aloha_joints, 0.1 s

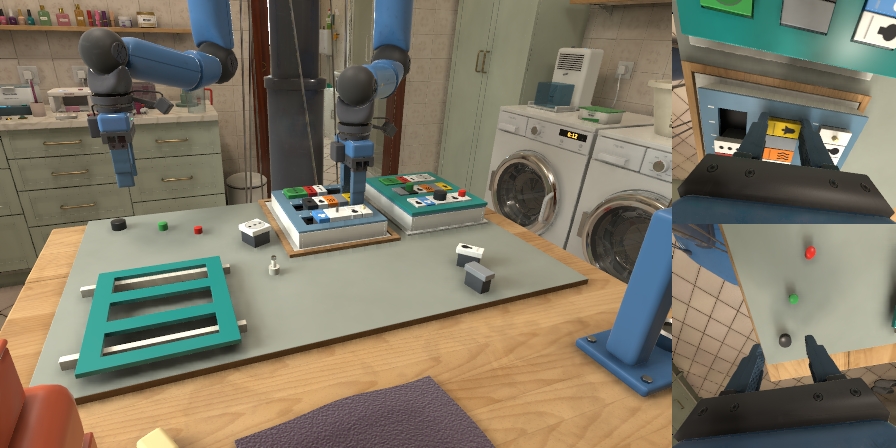R joints 29 -12 115 0 -103 49, 325 -353 123, 0 0 -100, 98 20 0, 58. L joints -26 -13 106 0 -93 -51, 327 92 69, 0 0 -100, 98 21 0, 43. Torso joints 830. Base. Camera 1164 -69 386, -90 14 -41, 14 99 2
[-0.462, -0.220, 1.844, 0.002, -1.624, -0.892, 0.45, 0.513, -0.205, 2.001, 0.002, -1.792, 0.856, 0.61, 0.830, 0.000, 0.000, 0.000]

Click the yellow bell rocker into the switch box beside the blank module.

[-0.465, -0.220, 1.844, 0.001, -1.626, -0.890, 0.61, 0.515, -0.207, 2.004, 0.003, -1.793, 0.854, 0.61, 0.830, 0.000, 0.000, 0.000]
